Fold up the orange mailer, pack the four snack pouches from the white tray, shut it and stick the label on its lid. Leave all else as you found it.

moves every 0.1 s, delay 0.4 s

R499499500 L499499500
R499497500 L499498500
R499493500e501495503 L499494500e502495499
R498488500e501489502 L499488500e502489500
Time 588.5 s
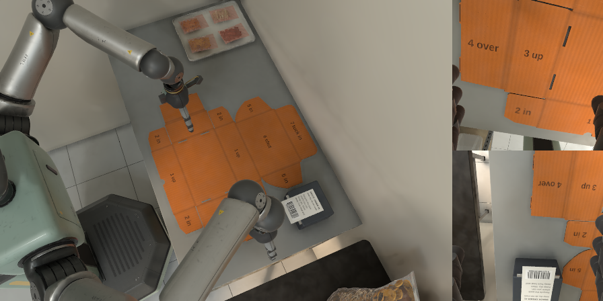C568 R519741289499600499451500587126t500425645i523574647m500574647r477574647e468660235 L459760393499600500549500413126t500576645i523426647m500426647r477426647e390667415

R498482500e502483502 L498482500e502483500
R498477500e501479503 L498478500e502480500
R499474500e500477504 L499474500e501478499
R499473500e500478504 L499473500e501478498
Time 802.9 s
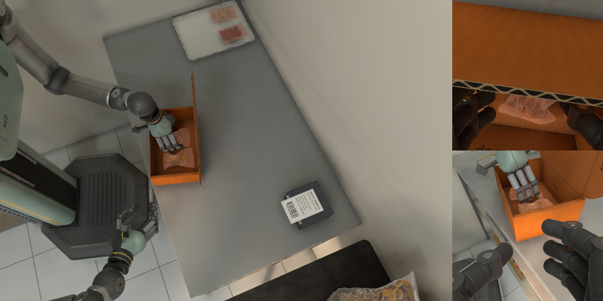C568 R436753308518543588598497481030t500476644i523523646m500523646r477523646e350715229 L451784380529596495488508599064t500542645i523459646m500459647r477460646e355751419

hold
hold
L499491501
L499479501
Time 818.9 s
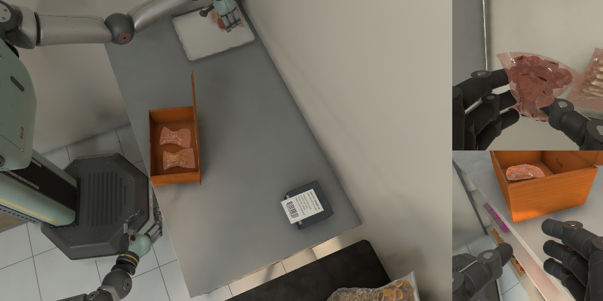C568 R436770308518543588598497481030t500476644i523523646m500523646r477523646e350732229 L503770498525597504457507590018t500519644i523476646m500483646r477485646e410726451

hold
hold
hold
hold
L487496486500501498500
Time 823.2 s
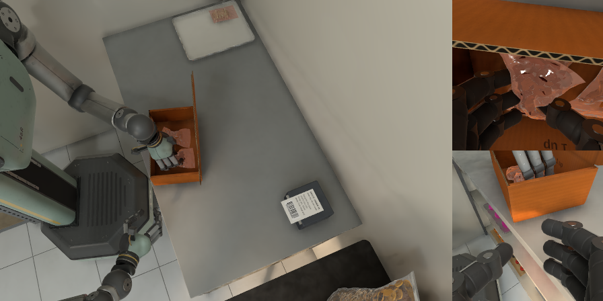C568 R436770308518543588598497481030t500476644i523523646m500523646r477523646e350732229 L454780358529596495489508599014t500517645i523479646m500485647r477488646e372764409

hold
hold
hold
hold
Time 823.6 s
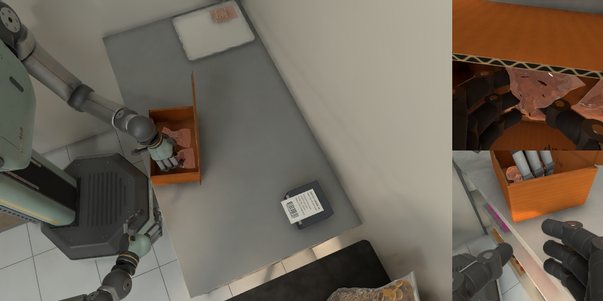C568 R436770308518543588598497481030t500476644i523523646m500523646r477523646e350732229 L454781358529596495489508599014t500517645i523479646m500485647r477488646e371765410

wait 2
Lt500500499i500500501m500501500r500499501
Lt500507500i500495500m500494500r500492501
Lt500518500i500486500m500482500r500479501
Lt500524500i500482500m500478500r500474500
Lt500523500i500484500m500478500r500477500
Lt500520499
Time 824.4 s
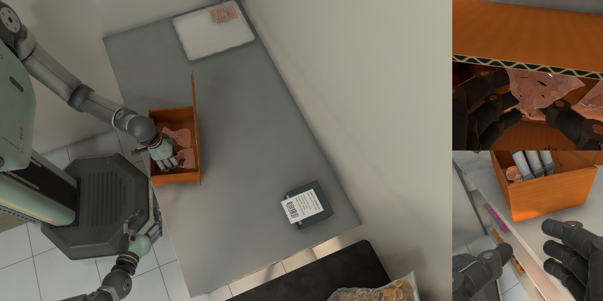C568 R436770308518543588598497481030t500476644i523523646m500523646r477523646e350732229 L453781358529596495489508599014t500517645i523478647m500485647r477488646e371765410

Lt500516499
Lt500512499
Lt500508499
hold
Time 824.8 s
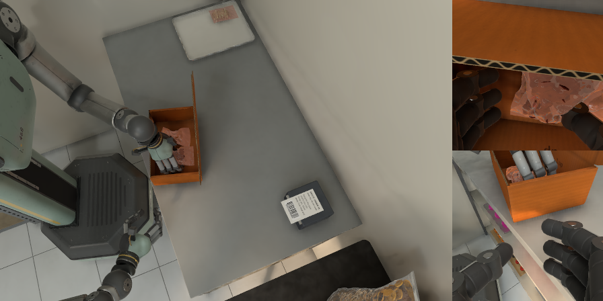C568 R436770308518543588598497481030t500476644i523523646m500523646r477523646e350732229 L453781358529596495489508599056t500537645i523462647m500464647r477463647e371765410

Lt500501500
Lt500499500
L499496501t500497501
L499484501t500496501
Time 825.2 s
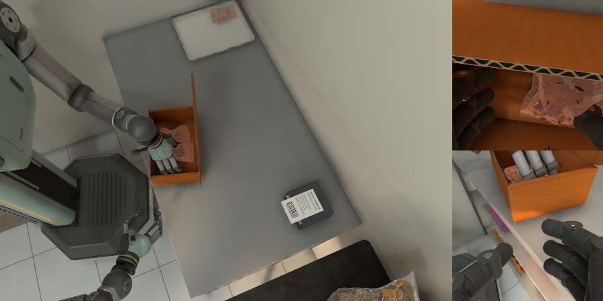C568 R436770308518543588598497481030t500476644i523523646m500523646r477523646e350732229 L453781358529596495489508599073t500549644i523459647m500459647r477459647e371765410

L498469501499500499500t500496501
L497458502498500497500t500495501
L495455508498500495500t500501500i500496500m500496500r500496500
L495465522500500494500t500505500i500492500m500492500r500492500
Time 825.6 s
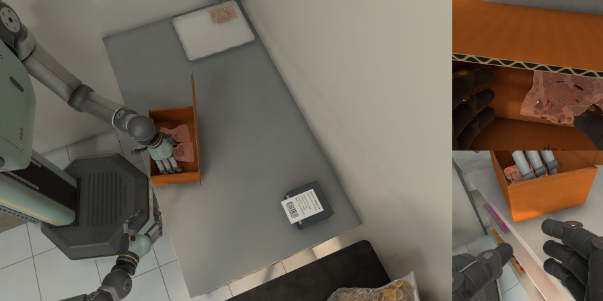C568 R436770308518543588598497481030t500476644i523523646m500523646r477523646e350732229 L453780358529596495489508599072t500548644i523459647m500459647r477459647e371765410

L495480537501500495500t500507500i500491500m500492500r500491500
L494490548502500496500i500494500e489506525
L494495553503499495500e485506529
L494497556504499495500e481506526
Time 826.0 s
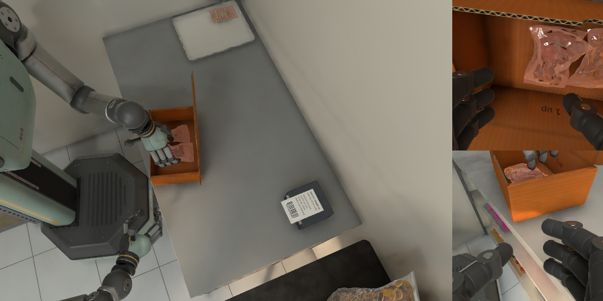C568 R436770308518543588598497481030t500476644i523523646m500523646r477523646e350732229 L452763361534594493490511599070t500545645i523457647m500457647r477458647e374763407

L495496555503499495500e479506521
L495496554503499495500
L496498555503499495500
L498499555503497495500
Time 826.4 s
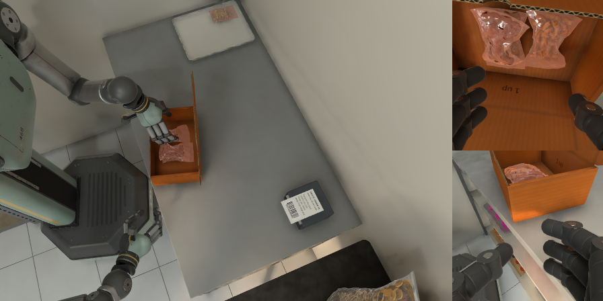C568 R436770308518543588598497481030t500476644i523523646m500523646r477523646e350732229 L450759382541591497490508599083t500551645i523451647m500451647r477450647e369766417

L500500554502496495500
L502501555501495495500
L503502554501494495500
L506502555501493496500
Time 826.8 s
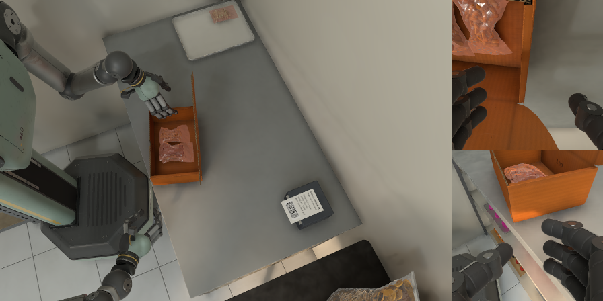C568 R436770308518543588598497481030t500476644i523523646m500523646r477523646e350733229 L448758405547588501489505599083t500551645i523450647m500451647r477450647e359768424

L510502553500494497500
L514503552499494498500
L518504551499495499500
L522503550499495500500
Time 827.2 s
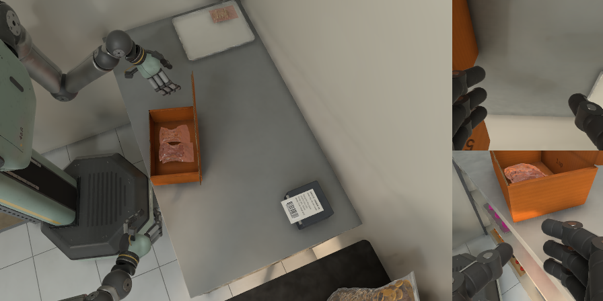C568 R436770308518543588598497481030t500476644i523523646m500523646r477523646e350732229 L450759429553585506482505598083t500551645i523450647m500451647r477450647e352769423

L525503550499496501500
L526503549499496501500
L526503549498496501500
L526503549498496502500
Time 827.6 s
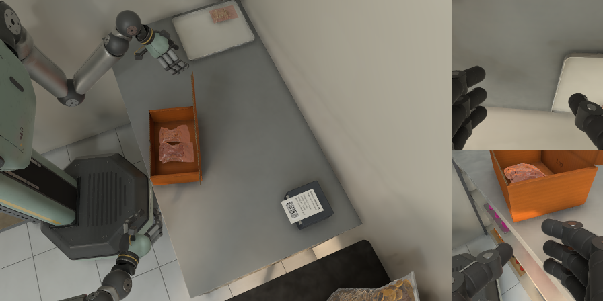C568 R436770308518543588598497481030t500476644i523523646m500523646r477523646e350732229 L456761451554584508474507596083t500551645i523450647m500451647r477450647e359768417

L527503549498496502500
L527503549499496501500
L526503548499496501500
L526503548498496502500
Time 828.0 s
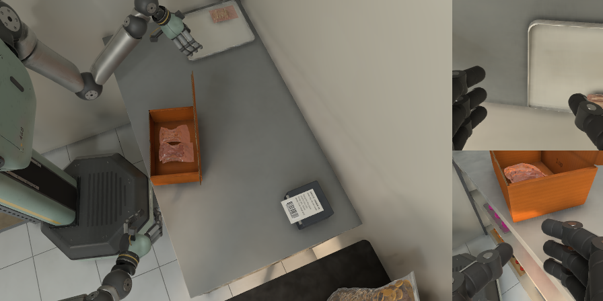C568 R436770308518543588598497481030t500476644i523523646m500523646r477523646e350732229 L467763472552585509469509595083t500551645i523450647m500451647r477450647e375763421

L526503549498496502500
L526503549498496501500
L526503549499496501500
L526502548499497501500
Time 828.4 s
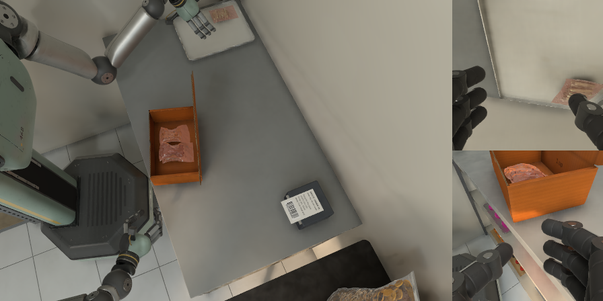C568 R436770308518543588598497481030t500476644i523523646m500523646r477523646e350732229 L478765494549587509464510593083t500551645i523450647m500451647r477450647e389755431

L523502544499497501500
L513501526499498501500
L503499507
L500498499
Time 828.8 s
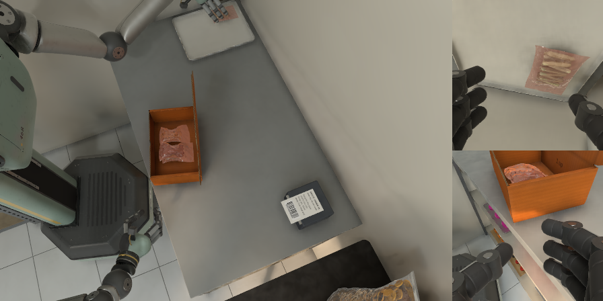C568 R436770308518543588598497481030t500476644i523523646m500523646r477523646e350732229 L490767515546589509459512590083t500551645i523450647m500451647r477450647e401741446

hold
L499504500
L499521501499501503500
L500536501499503506500t500498500i500501500m500501500r500501500
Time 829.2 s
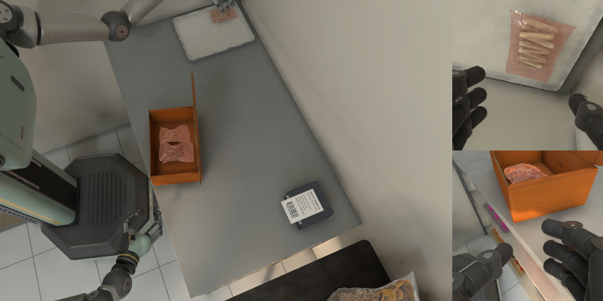C568 R436770308518544588598497481030t500476644i523523646m500523646r477523646e350732229 L495767524544589508457513589083t500551645i523450647m500451647r477450647e405729456

L500533501499503505500t500496500m500500499r500500499e503486509
L499523500500501502500t500493500i500502500m500502500r500502500e503491504
L498517500t500499500i500501500m500501500e501496503
L498513500t500498500i500501500m500501500
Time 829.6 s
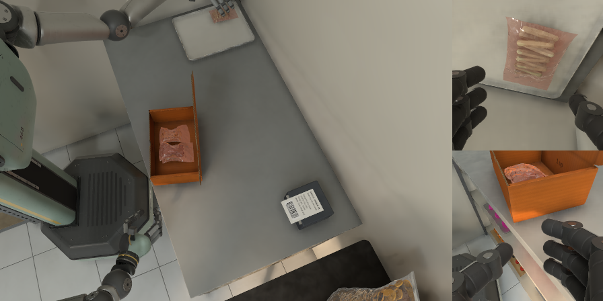C568 R436770308518543588598497481030t500476644i523523646m500523646r477523646e350732229 L495774524541591507457512590083t500551645i523450647m500451647r477450647e405728457

L499507500500500500500t500503500r500501500
hold
L499503499t500504500
Lt500501500i500502500m500502500r500501500
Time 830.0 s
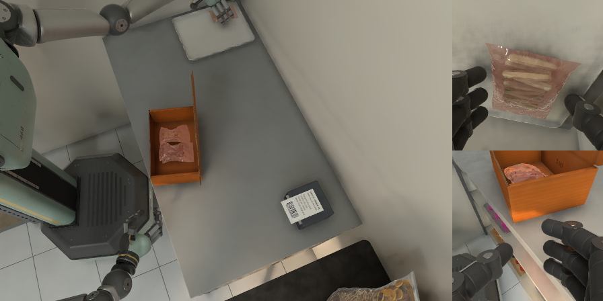C568 R436770308518544588598497481030t500476644i523523646m500523646r477523646e350732229 L495784524539592507459511590077t500547645i523452647m500452647r477451647e406725460

Lt500497500i500505500m500505500r500505500
Lt500493500i500508500m500509500r500508500
Lt500490500i500511500m500511500r500511500
Lt500490500i500512500m500512500r500512500
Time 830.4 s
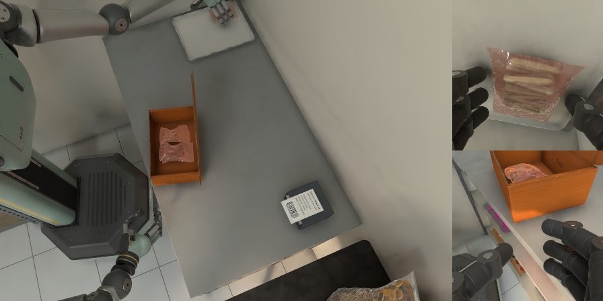C568 R436770308518543588598497481030t500476644i523523646m500523646r477523646e350732229 L495785524538592507459510590077t500547645i523452647m500452647r477452647e406724460

Lt500490500i500512500m500512500r500512500
Lt500489500i500512500m500512500r500512500
Lt500488500i500512500m500512500r500512500
Lt500488500i500512500m500512500r500512500
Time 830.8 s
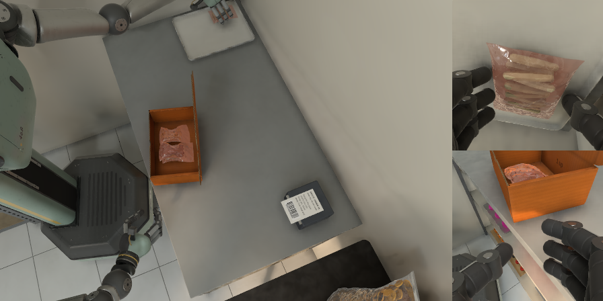C568 R436770308518543588598497481030t500476644i523523646m500523646r477523646e350732229 L495785525538592507459510590064t500543645i523458647m500461647r477460647e406724460

Lt500488500i500512500m500512500r500511500
Lt500487500i500513500m500506500r500506500
Lt500494499i500513499m500507499r500504499
Lt500493499i500514499r500502500
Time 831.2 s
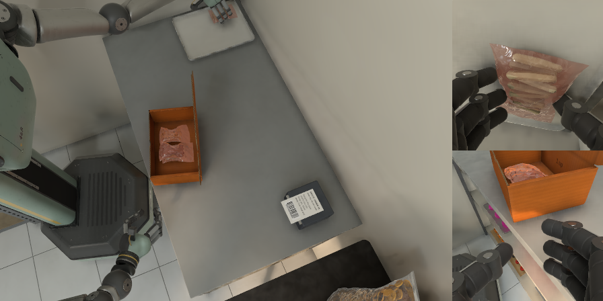C568 R436770308518543588598497481030t500476644i523523646m500523646r477523646e350732229 L495784524539592506459511590042t500533645i523463647m500473647r477474647e406724460

Li500514499
Lt500498499i500503499m500503499
Lt500495499i500503499m500505499r500502500
Lt500492497i500504498m500506498r500504498
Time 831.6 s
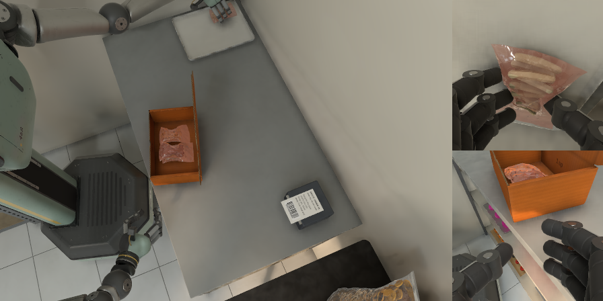C568 R436770308518543588598497481030t500476644i523523646m500523646r477523646e350732229 L495784524539592506459512590028t500524645i523469647m500479648r477482647e406724460

Lt500492498i500505499r500504499
hold
Lr500501500
hold
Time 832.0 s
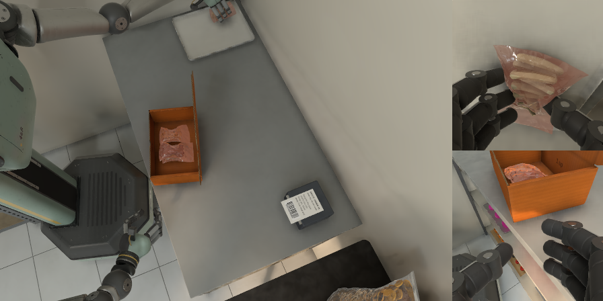C568 R436770308518543588598497481030t500476644i523523646m500523646r477523646e350732229 L495784524539592506459512590024t500522645i523471647m500481647r477484647e406724460

hold
Lt500497499m500504499r500501500
hold
hold
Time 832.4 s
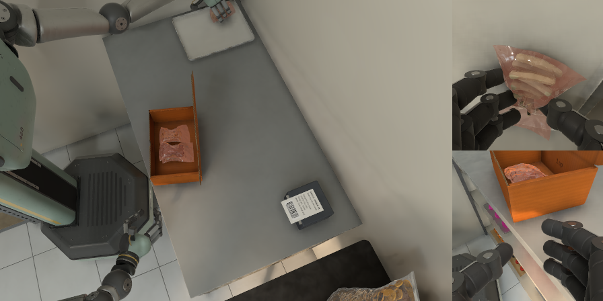C568 R436770308518543588598497481030t500476644i523523646m500523646r477523646e350732229 L495784524539592506459512590017t500517644i523471646m500482646r477487646e406724460

Lm500504499
Li500506500
hold
hold
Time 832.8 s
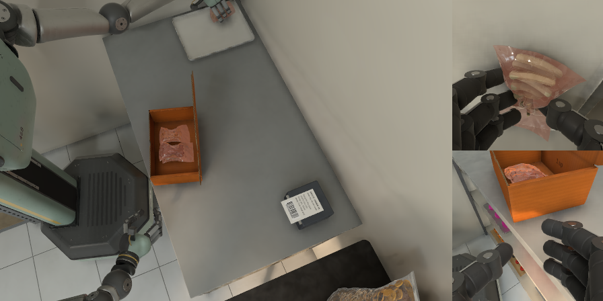C568 R436770308518543588598497481030t500476644i523523646m500523646r477523646e350732229 L495784524539592506459512590016t500517644i523471646m500483646r477487646e406724460

Lm500504499
Lt500497499
hold
hold
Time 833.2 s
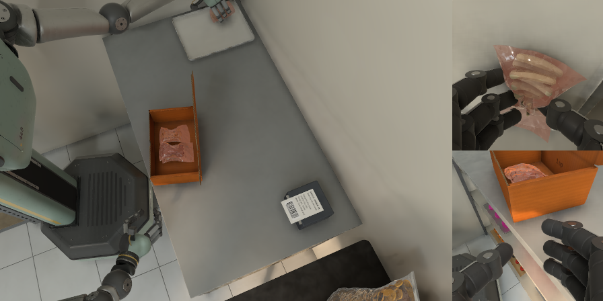C568 R436770308518543588598497481030t500476644i523523646m500523646r477523646e350732229 L495784524539592506459512590015t500516644i523471646m500483646r477488646e406724460

hold
L498503500
L498500500
L498496500
L499493500
L499491499t500498500
Lt500500501i500501500m500502500
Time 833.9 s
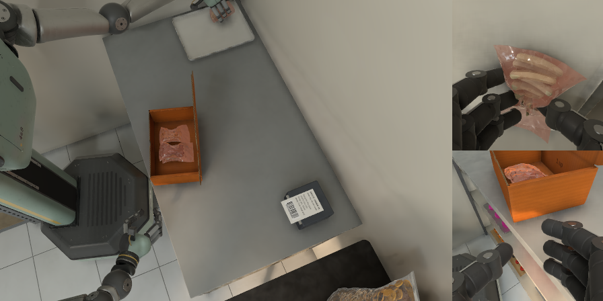C568 R436770308518543588598497481030t500476644i523523646m500523646r477523646e350732229 L495784524539592506459512590014t500516643i523472647m500484646r477488646e406724460

L499497499r500499500
L499499500
Lt500498499r500500501
Lt500498499m500503499r500501500
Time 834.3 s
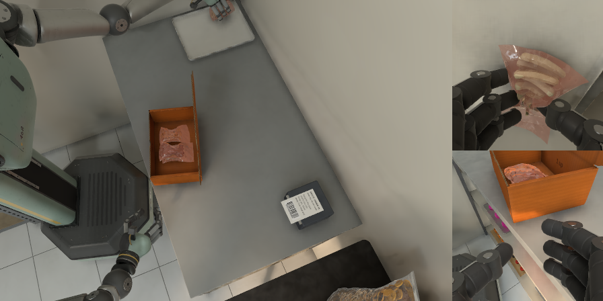C568 R436770308518544588598497481030t500476644i523523646m500523646r477523646e350732229 L495782524538592506459511590013t500516643i523476646m500485646r477488646e406725460

hold
hold
R499499500 L499498499t500499500m500502500
R499494500e502495500 L499493500e501493500
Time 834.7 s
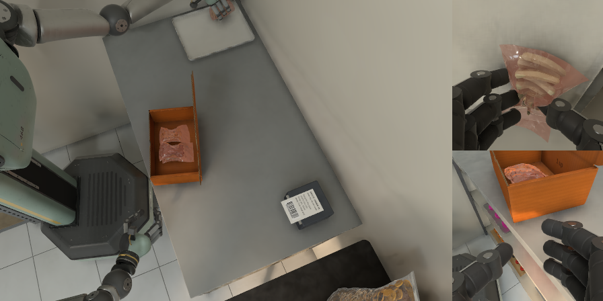C568 R436770308518544588598497481030t500476644i523523646m500523646r477523646e350732229 L495782524538592506459511590015t500517645i523475647m500485647r477487646e406725460

R499486500e502486500 L499486500e501484501
R499478500e502480500 L499477500t500499500r500500501e501478501
R498474500e502478499 L498473499e501477500
R499474500e502478499 L498474499t500499500e501477500
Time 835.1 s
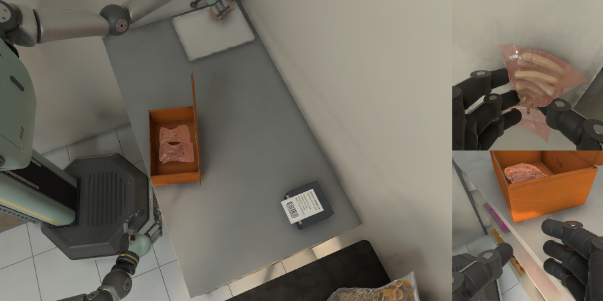C568 R436770308518544588598497481030t500476644i523523646m500523646r477523646e350732229 L495782524538592506459511590014t500517644i523475647m500485647r477488646e406725460

R499477499e502479500 L499477500e501477501
R499480499e502480500 L499479500e501477502
R499484500e502481501 L499484500e500478502
Re503488501 L499492500e500484501
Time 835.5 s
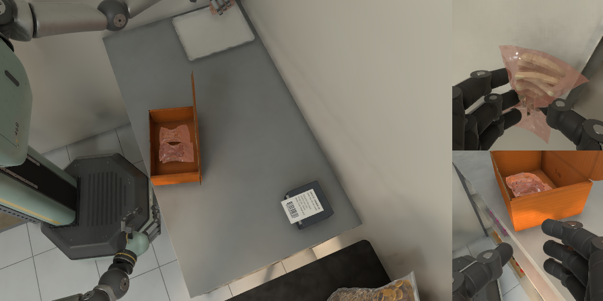C568 R436762308518544588598497481030t500476644i523523646m500523646r477523646e350725228 L495773524538592506459511590015t500517645i523475647m500485647r477488647e406718459

hold
L499499499
hold
hold
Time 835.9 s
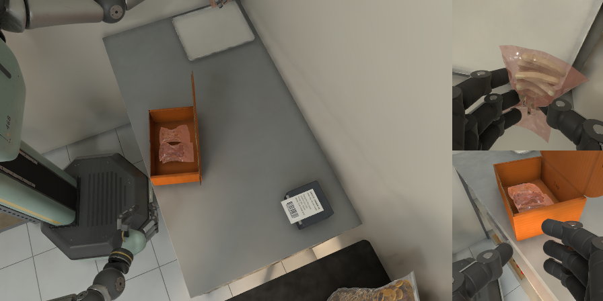C568 R436753308518544588598497481030t500476644i523523646m500523646r477523646e350716228 L495765524538592506459511590015t500518645i523475647m500485647r477488647e406709459

hold
hold
hold
hold
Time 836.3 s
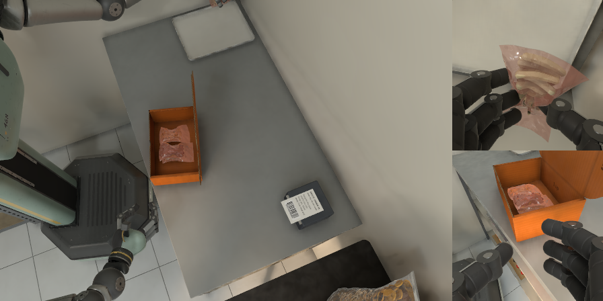C568 R436753308518544588598497481030t500476644i523523646m500523646r477523646e350715228 L495764524538592506459511590015t500518645i523475647m500485647r477488647e406707459

hold
hold
hold
hold
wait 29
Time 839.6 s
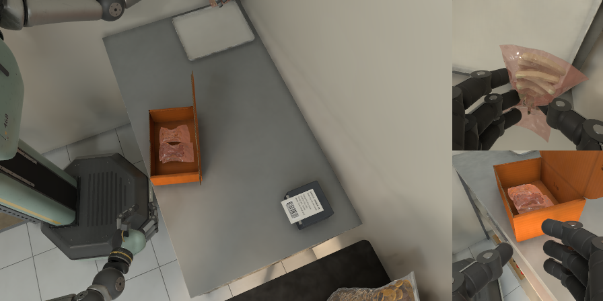C568 R436753308518544588598497481030t500476644i523523646m500523646r477523646e350715229 L495764524538592506459511590015t500518645i523475647m500485647r477488647e406707459

hold
hold
hold
hold
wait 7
